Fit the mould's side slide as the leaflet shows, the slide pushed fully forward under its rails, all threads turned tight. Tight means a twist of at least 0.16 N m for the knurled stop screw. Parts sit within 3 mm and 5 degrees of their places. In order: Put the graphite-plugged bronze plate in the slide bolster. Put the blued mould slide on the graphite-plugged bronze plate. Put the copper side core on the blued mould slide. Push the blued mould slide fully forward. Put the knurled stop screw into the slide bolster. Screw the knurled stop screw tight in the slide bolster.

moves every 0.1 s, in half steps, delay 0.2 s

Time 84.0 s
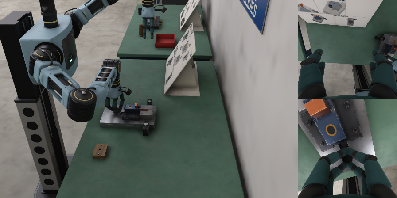C534 R456698529500600500447500415000t519496629i519505630m481504629r481495630e437642455 L496635611500600500498500400112t519566631i519434631m481434631r481566631e443600663

R499498503500630500500
R501498502500630500500
R500498500500630500500
R500498500500630500500
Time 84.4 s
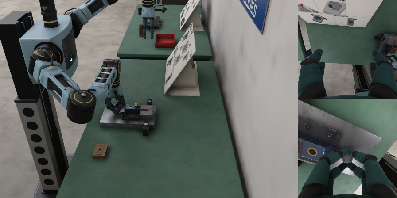C534 R456699529500600500402500479000t519496629i519505630m481504629r481495630e437643455 L496635611500600500498500400112t519566631i519434631m481434631r481566631e443600663

R498498501500630500500e499508503
R500498500498630501500
R500498500498630501500
R498498501500630500500
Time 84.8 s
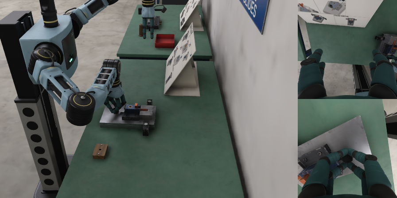C534 R456699529500600500417500556000t519496629i519505630m481504629r481495630e436646455 L496635611500600500498500400112t519566631i519434631m481434631r481566631e443600663

R498498501499622498500
R498498501500584500500
R498498501500542500500
hold
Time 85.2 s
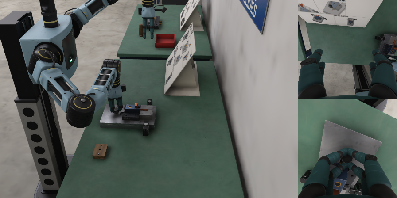C534 R456699529500600500481500598000t519496629i519505630m481504629r481495630e435648456 L496635611500600500498500400112t519566631i519434631m481434631r481566631e443600663

hold
hold
R498498501500498500500t499525483
R498498501500496500500t499518489i500470478m500472479r500530478
R498498501500490500500t499503498i500490494m500492495r500510494
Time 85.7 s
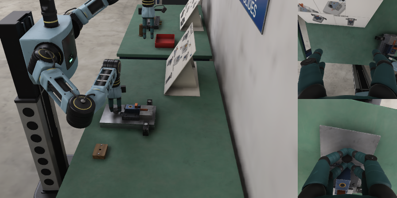C534 R456699529500600500491500600000t519496629i519505630m481504629r481495630e435649456 L496635611500600500498500400112t519566631i519434631m481434631r481566631e443600663

R498498501500476500500t499491502i500507501m500508501r500493501
R498498501500442500500t499490502i500509501m500510502r500492501
R497498499500404500500i500509501r500491501
R499498498500380500500t499494501i500507501m500507501r500493501e506482498
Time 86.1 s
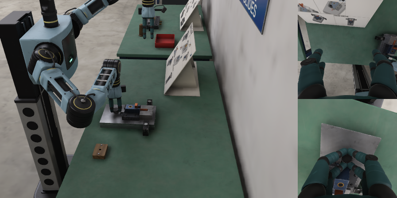C534 R456699529500600500481500598000t519492630i519508630m481507629r481492630e435649456 L496635611500600500498500400112t519566631i519434631m481434631r481566631e443600663

R499498498500372500500t500498500i500503500m500503500
R498498501500370500500i500500501m500501500r500499500
R498500501500368500500t500501500i500499500r500501500
R498500501500368500500
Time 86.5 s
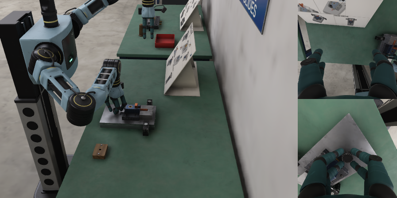C534 R456698529500600500421500561015t518485631i519515631m481515631r481484631e436646455 L496635611500600500498500400112t519566631i519434631m481434631r481566631e443600663

R497498499500370500500
R497498499500370500500e506482498
R498498501500370500500
R498500501500368500500
